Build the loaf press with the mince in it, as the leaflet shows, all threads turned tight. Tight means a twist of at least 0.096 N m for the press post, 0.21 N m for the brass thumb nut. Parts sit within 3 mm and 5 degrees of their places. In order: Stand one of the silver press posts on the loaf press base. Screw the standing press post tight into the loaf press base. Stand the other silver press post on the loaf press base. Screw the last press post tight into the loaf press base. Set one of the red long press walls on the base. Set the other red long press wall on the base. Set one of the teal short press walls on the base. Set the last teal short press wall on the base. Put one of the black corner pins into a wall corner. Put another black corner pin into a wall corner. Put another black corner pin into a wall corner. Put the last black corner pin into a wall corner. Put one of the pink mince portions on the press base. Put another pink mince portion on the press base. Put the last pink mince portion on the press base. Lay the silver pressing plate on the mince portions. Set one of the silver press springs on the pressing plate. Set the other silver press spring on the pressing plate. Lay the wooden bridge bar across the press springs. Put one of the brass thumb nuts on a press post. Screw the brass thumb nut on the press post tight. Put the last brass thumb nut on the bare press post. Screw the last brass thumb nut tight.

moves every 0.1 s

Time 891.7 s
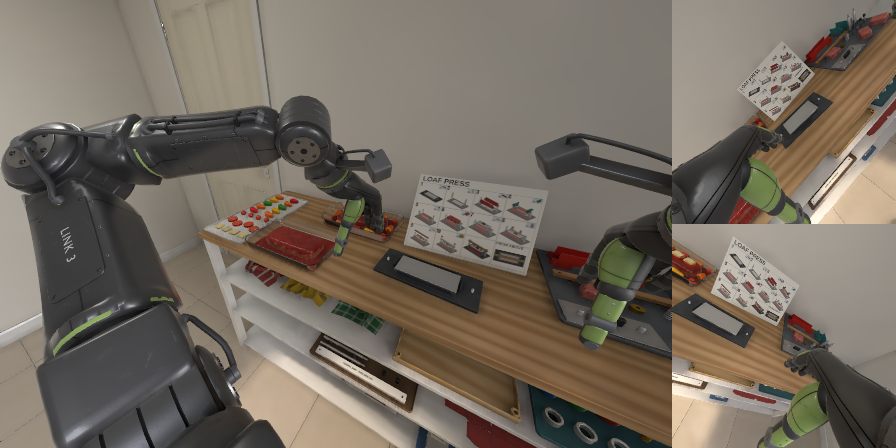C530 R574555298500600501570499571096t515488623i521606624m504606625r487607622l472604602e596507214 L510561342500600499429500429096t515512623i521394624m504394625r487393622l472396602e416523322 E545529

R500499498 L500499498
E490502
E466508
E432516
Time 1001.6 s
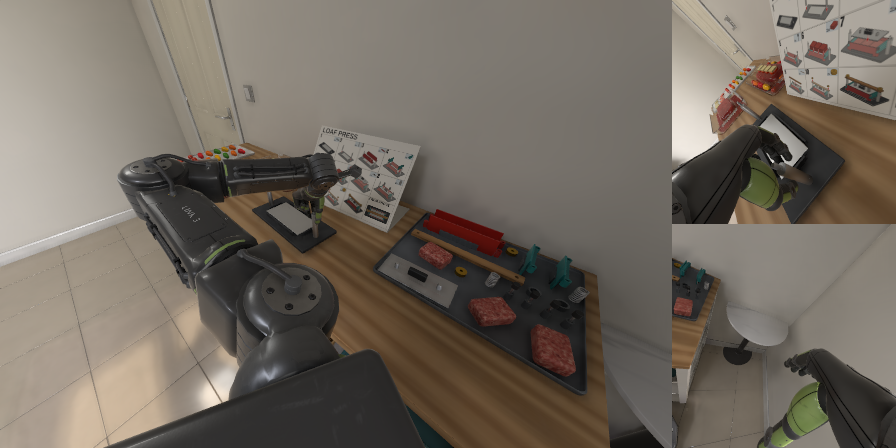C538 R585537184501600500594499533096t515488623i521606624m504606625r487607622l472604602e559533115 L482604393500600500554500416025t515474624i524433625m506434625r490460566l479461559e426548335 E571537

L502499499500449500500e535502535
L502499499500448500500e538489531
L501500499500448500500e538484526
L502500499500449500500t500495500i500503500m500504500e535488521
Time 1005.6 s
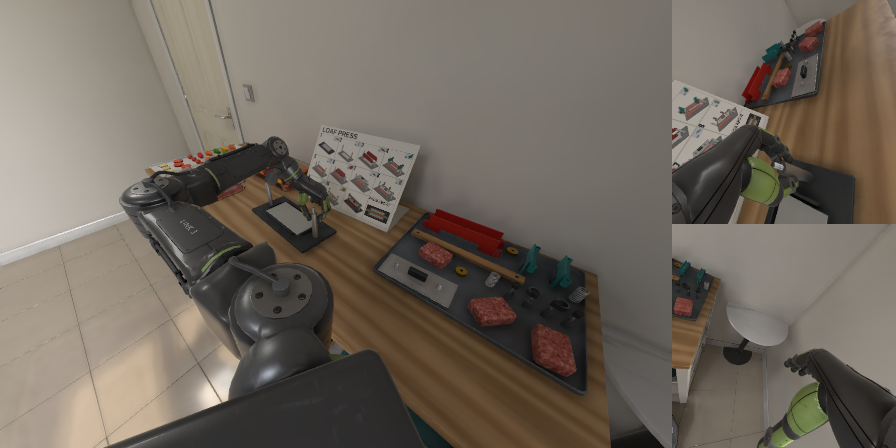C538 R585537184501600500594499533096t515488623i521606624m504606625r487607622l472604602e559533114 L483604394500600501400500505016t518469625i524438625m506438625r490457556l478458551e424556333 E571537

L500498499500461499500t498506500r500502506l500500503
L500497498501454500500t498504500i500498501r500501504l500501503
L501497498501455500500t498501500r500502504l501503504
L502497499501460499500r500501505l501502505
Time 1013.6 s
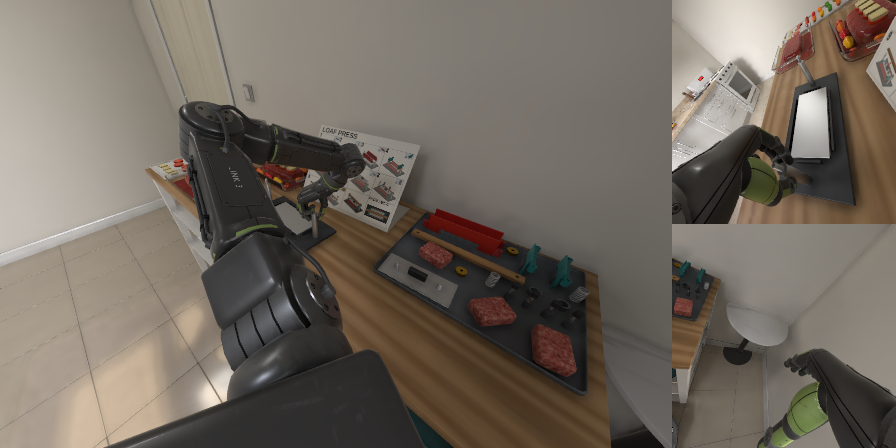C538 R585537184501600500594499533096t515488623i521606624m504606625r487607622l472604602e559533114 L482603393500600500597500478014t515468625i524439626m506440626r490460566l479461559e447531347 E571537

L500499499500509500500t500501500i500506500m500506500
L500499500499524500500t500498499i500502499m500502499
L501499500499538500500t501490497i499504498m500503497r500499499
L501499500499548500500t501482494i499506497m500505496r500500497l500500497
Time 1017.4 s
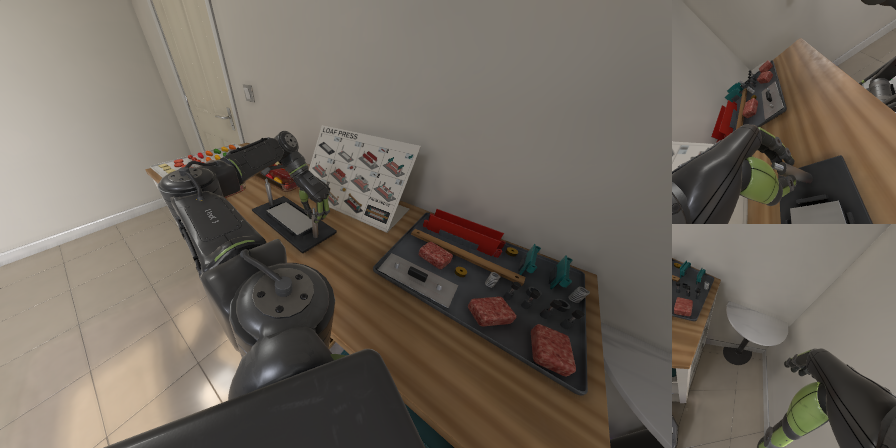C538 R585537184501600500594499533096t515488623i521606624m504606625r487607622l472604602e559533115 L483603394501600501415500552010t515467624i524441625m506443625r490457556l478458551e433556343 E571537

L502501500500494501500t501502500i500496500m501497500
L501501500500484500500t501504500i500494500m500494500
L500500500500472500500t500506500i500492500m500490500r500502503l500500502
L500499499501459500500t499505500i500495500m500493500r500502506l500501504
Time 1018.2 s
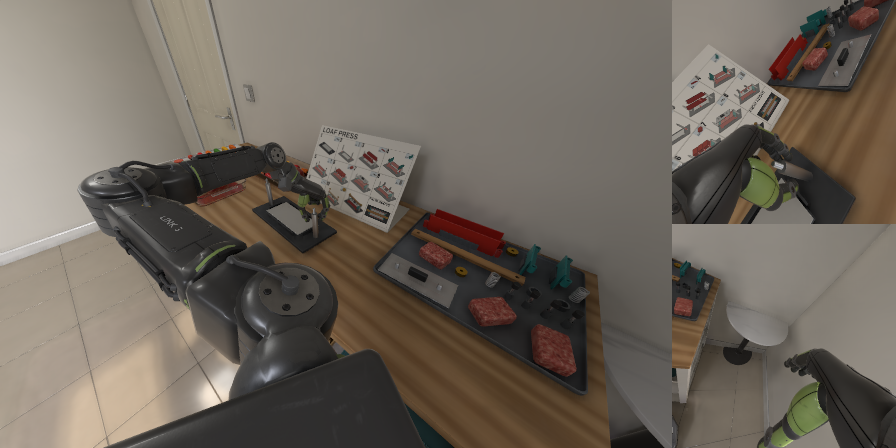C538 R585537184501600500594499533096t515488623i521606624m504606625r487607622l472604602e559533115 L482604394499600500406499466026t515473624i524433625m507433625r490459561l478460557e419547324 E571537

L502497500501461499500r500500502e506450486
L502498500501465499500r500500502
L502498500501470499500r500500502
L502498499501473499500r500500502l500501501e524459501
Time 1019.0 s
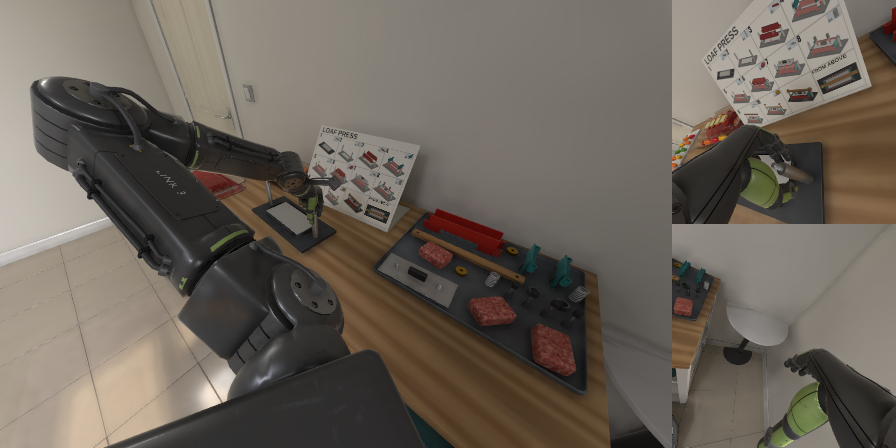C538 R585537184501600500594499533096t515488623i521606624m504606625r487607622l472604602e559533115 L482603393500600500482499402026t515473624i524433625m507433625r490459566l478461559e428521322 E571537

L501499501501454500500
L503499501501448500500
L502499500500446499500
L501500499500445499500
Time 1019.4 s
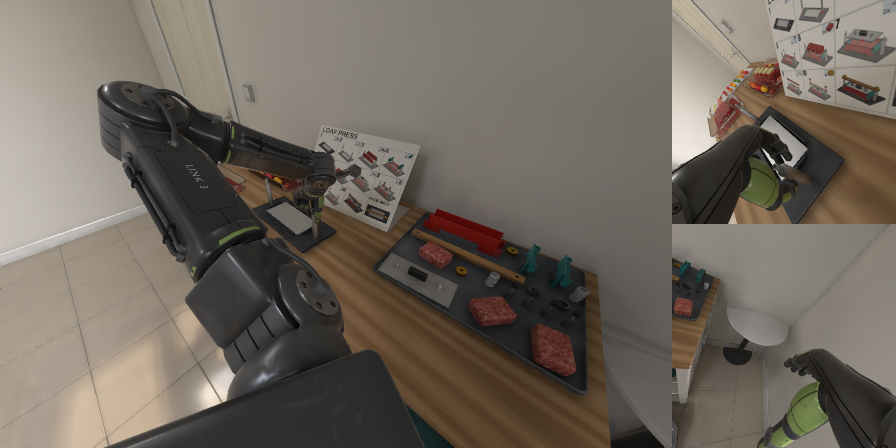C538 R585537184501600500594499533096t515488623i521606624m504606625r487607622l472604602e559533115 L482603393500600500543500410026t515473624i524433625m507433625r490459566l479461559e436524334 E571537

L501501499500446500500t500498500i500502500m500501500
L501501499500452500500t500495500i500504500m500504500
L501500498500461500500i500504500
L501500498500476500500t500496500i500504500m500504500
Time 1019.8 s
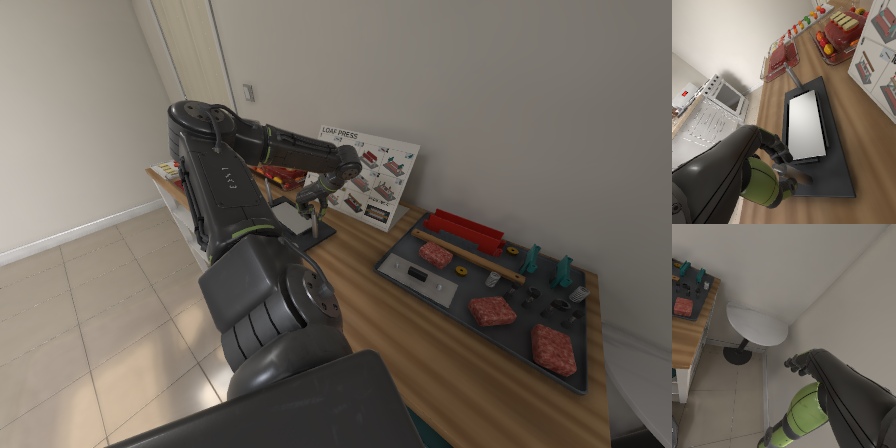C538 R585536184501600500594499533096t515488623i521606624m504606625r487607622l472604602e559533114 L482603393500600500595500469019t515470624i524436625m507436625r490459566l479461559e445531346 E571537

Lt500496500i500504500m500504500
L501499499500509500500t500501500i500504500m500504500
L500498500499524500500i500505500m500504500
L500498500499538500500i500505500m500504500
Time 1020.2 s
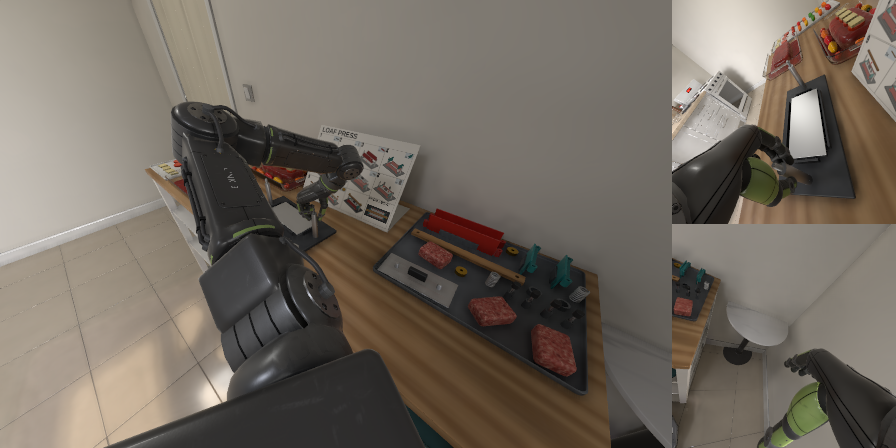C538 R585537184501600500594499533096t515488623i521606624m504606625r487607622l472604602e559533114 L482603393500600499592500460014t515469624i524440625m506440625r490459566l479461559e444530345 E571537

L500499500500549501500i499503500m500499500
L500499499500554501500t500493498i499502499m500501499
L501499499499555500500t501486496i498504498m499504498r500500497l500500498
L501499499499553500500t501480494i498508497m499508497
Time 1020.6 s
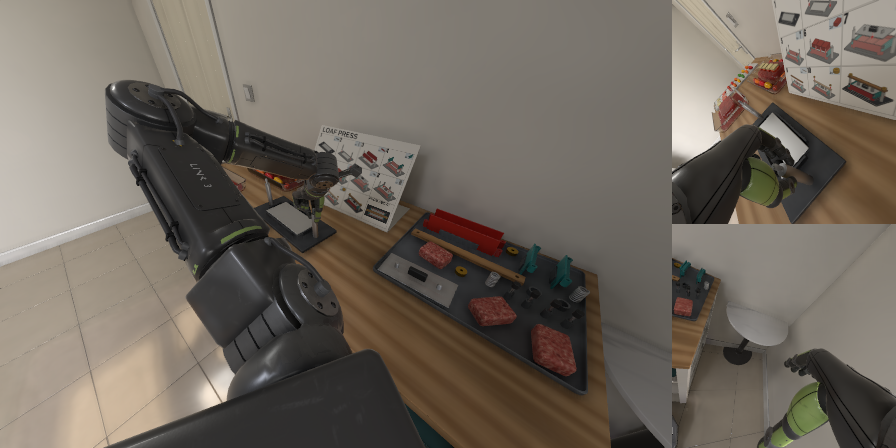C538 R585537184501600500594499533096t515488623i521606624m504606625r487607622l472604602e559533115 L482604393499600499539499408011t516468624i524442625m506441624r490459565l479461559e434523331 E571537

L500499500500551500500t501483494i498509496r500500497l501500497
L500499500500546500500i499510496r500500497
L500499500500538500500t500484495m500507497l501499498
L500499501500531500500i498511496r500500497l500500498e495499492
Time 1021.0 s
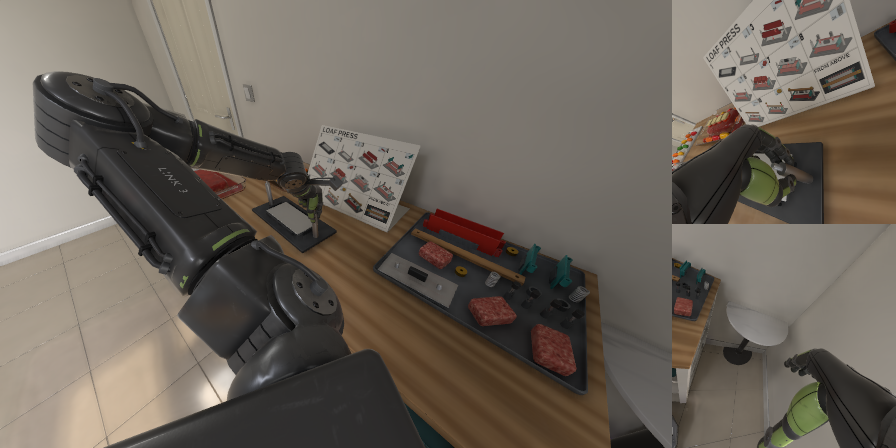C538 R585536184501600500594499533096t515488623i521606624m504606625r487607622l472604602e559533115 L482604393499600500473500404009t516466624i524442625m506442624r490459561l479461556e428520321 E571537

L499499502500528500500l500500498e487515496
L499499502500527500500r500500497l500500498e480532498
L499500502499529501500
L499501502499532501500r499499498l500499498
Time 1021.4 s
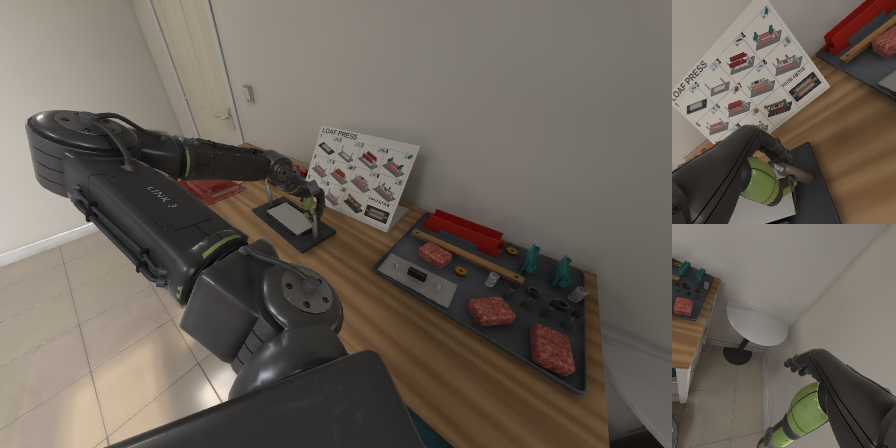C538 R585537184501600500594499533096t515488623i521606624m504606625r487607622l472604602e559533115 L482604394499600500435500424009t517466624i524441625m506443624r491460558l479460553e421531320 E571537

L500501502499534500500
L500502501498539500500
L501502501498548501500t498484494r500499499l500499499
L501502501498553501500
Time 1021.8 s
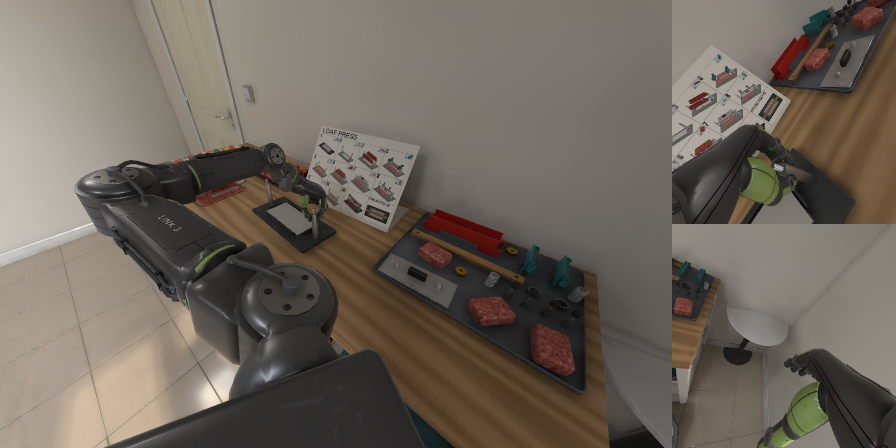C538 R585537184501600500594499533096t515488623i521606624m504606625r487607622l472604602e559533115 L482603394500600501407500464009t517466624i524441625m506443624r490459557l479459552e420550327 E571537

L502502501498555501500
L502502500498551501500t497485495r500499499
L502502500498542501500
L502502500499528500500
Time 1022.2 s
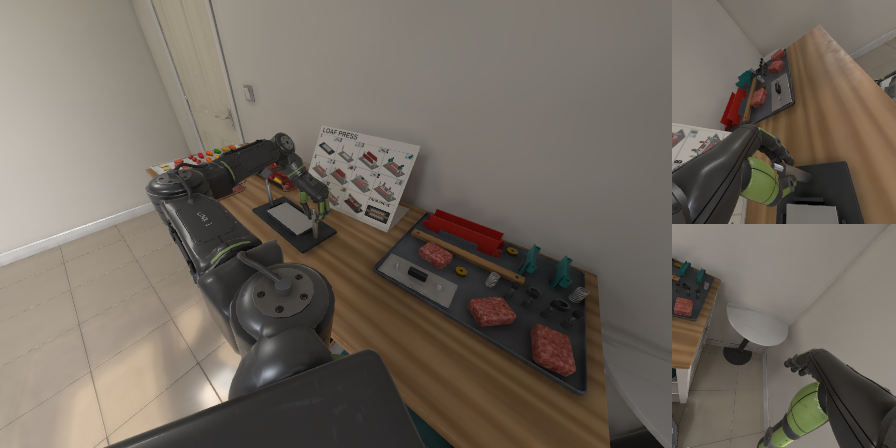C538 R585537184501600500594499533096t515488623i521606624m504606625r487607622l472604602e559533115 L483603394500600501410500544009t516467624i524442625m506443624r490458556l478459551e431556341 E571537

L501501500499514500500
L501501500499504501500i499509497
hold
hold
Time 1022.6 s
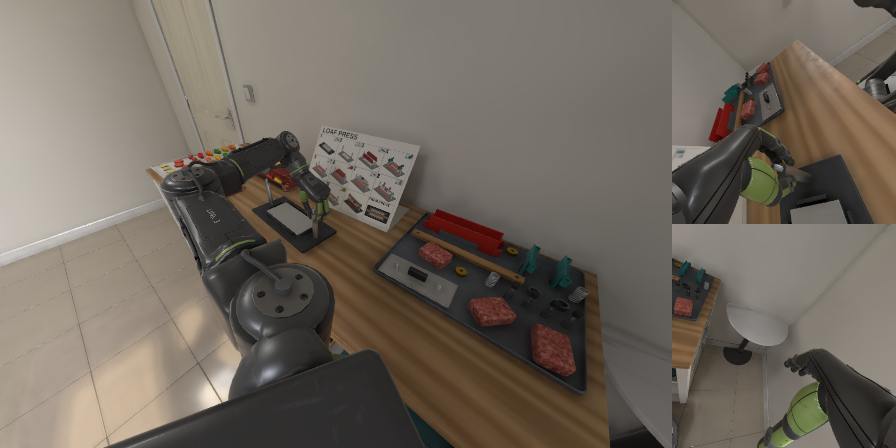C538 R585537184501600500594499533096t515488623i521606624m504606625r487607622l472604602e559533115 L483603394501600501417500555009t515467624i524442625m506443624r490457556l478459551e433556343 E571537

L501500500500500500500
hold
hold
hold
L502501500499499501500t499490497i498505498m500504498
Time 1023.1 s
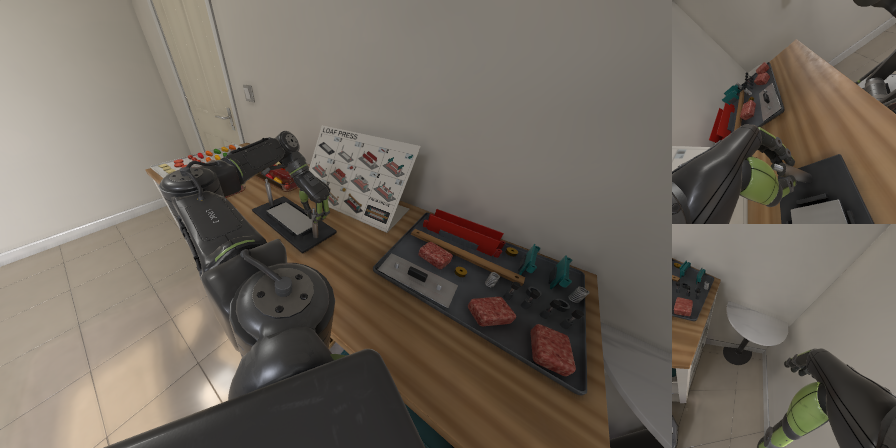C538 R585537184501600500594499533096t515488623i521606624m504606625r487607622l472604602e559533115 L483603394501600502417500555009t515467624i525443625m506442624r490457556l478459551e433556343 E571537

L502502501499498501500t500498500i500501500m500501500
L502502501499496501500t500502500i500498500m500498500
L502501500499493500500t500504500i500496500m500496500
L501500500499484500500t500506500i500492500m500493500r500501501l500501501
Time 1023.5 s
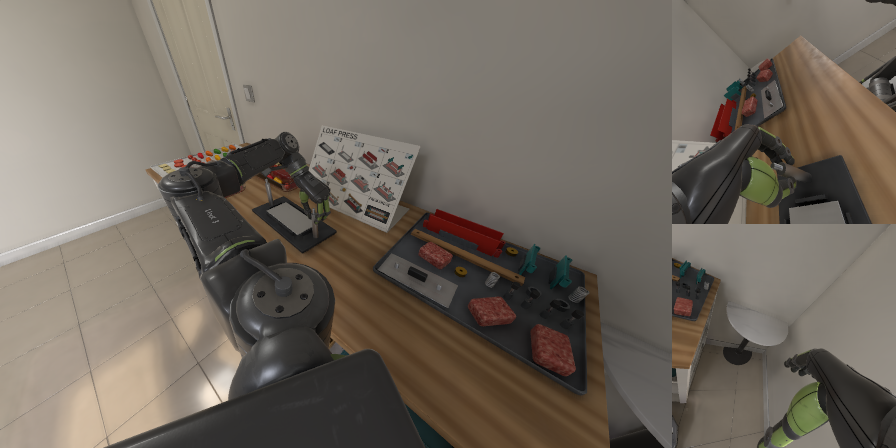C538 R585537184501600500594499533096t515488623i521606624m504606625r487607622l472604602e559533115 L483604394500600501414500550014t514469624i525440625m506440624r490457556l478459551e432556342 E571537

L501499500500472500500t500506500i500492500m500493501r500503503l501502503
L500498499501460500500t500502500i499495500r500502506l500502505
L500498499501451500500
L500497499501447499500t501499500r500500503l500500502
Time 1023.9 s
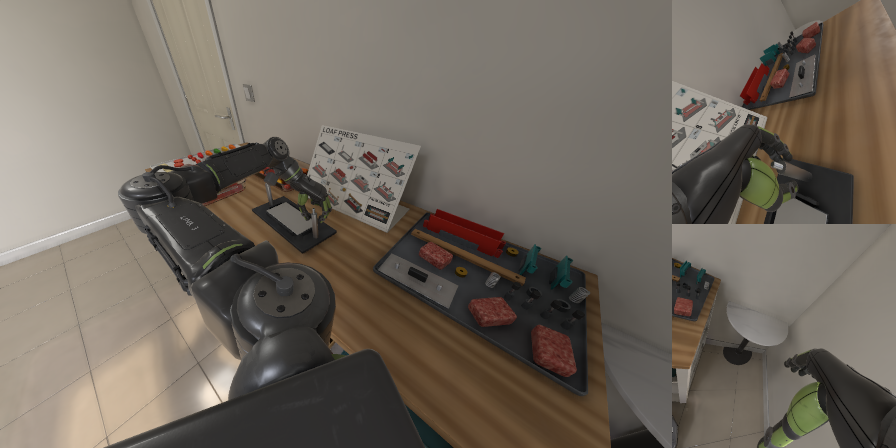C538 R585537184501600500594499533096t515488623i521606624m504606625r487607622l472604602e559533114 L483604394499600500400499497025t514474624i524433625m506434625r490460561l478461556e423553331 E571537

L500497499501447499500r500500502l501500502
L501497500502454499500r500500502
L502498500502461499500r500500502
L502498500501465499500r500500502l500500502e515447493
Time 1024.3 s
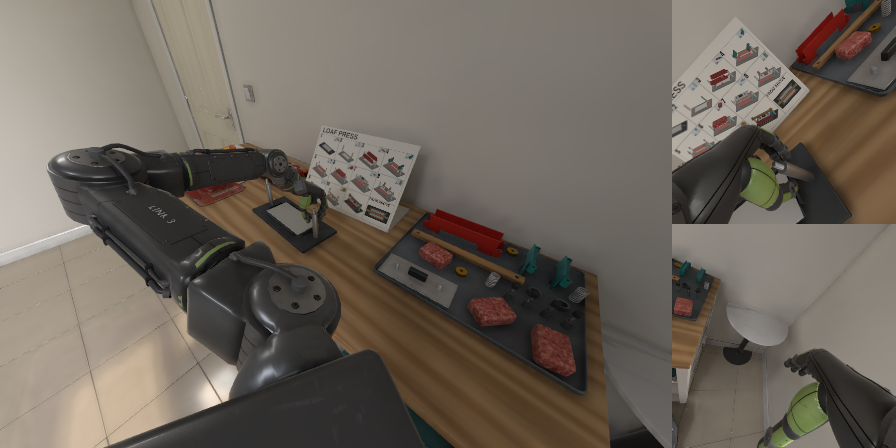C538 R585537184501600500594499533096t515488623i521606624m504606625r487607622l472604602e559533115 L482604394499600500421499439025t515473624i524433625m506434625r490460563l479461557e420538321 E571537

L502498500501469499500r500500502
L502498499501472499500r500500502
L503499498500474499500e519473503
L502499499499473499500e502501503
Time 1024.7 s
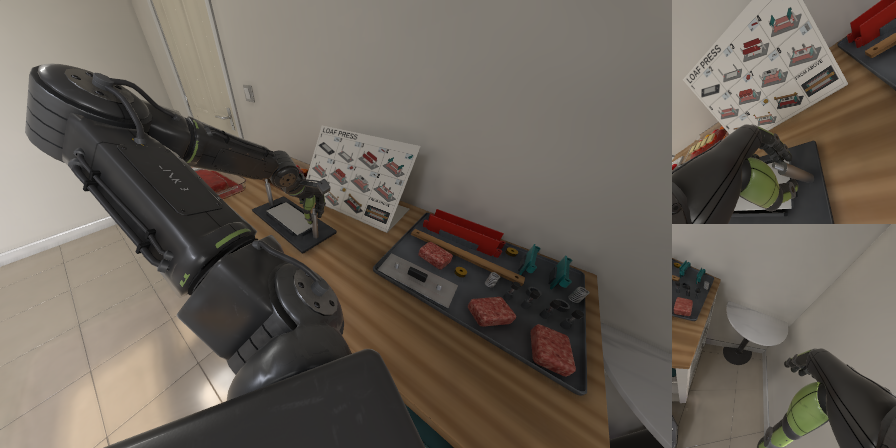C538 R585537184501600500594499533096t515488623i521606624m504606625r487607622l472604602e559533115 L482604393499600500460500408025t515473624i524433625m506434625r490460566l478461559e429519321 E571537

L501499500500472499500e493516505
L500499501501466499500
L501499501501457500500
L502499501501451500500
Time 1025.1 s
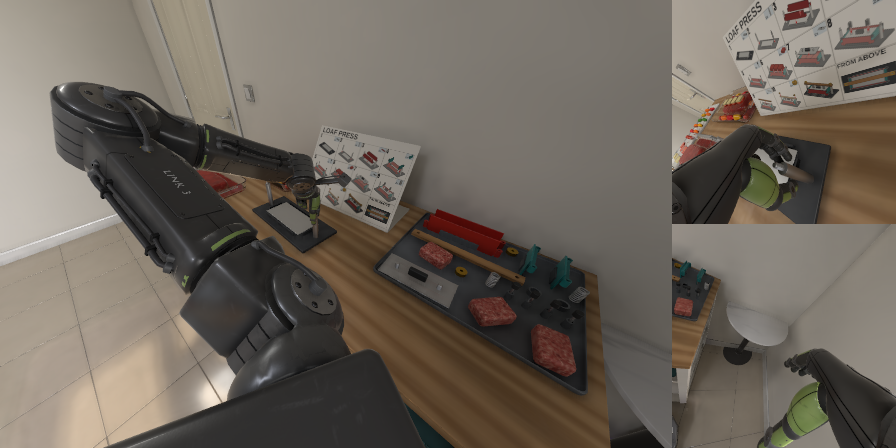C538 R585537184501600500594499533096t515488623i521606624m504606625r487607622l472604602e559533115 L482604393500600500510500400025t515473624i524433625m506434625r490460566l478461559e430523326 E571537

L502499500501447500500
L501500499500446499500e530508535
L501500499500445499500
L501500499500450500500t500496500i500504500m500505500
